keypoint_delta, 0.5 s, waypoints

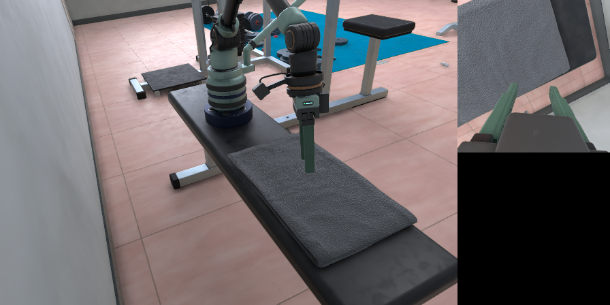R 130 373 512, 6 98 -19, -7 -18 -98, 50. Camera 989, -4 56 83, 100 8 0

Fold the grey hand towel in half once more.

R610583431484501472549485488
